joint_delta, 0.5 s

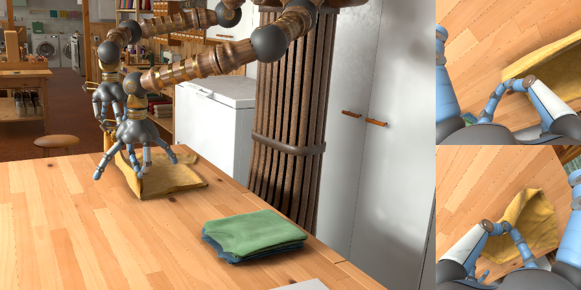R joints 30 79 -97 92 78 -83 -110, 706 -73 1019, 0 0 -100, -99 10 0, 0, tips 0 -4 175, 140 0 161, 0 15 175, -140 0 161. L joints 42 82 -109 87 82 -71 144, 733 243 948, 0 0 -100, 11 -99 0, 0, tips 0 0 172, 140 0 160, 2 -17 176, -138 0 161. Torso joints 473. Base. Camera 1242 1494 1440, -52 -80 -28, -84 54 3

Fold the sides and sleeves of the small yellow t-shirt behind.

R498496498493496504495500t500514490i500500500m500489494r500500500 L496496500490498502496500t500490493i499500500m498511494r498500499 B500500500
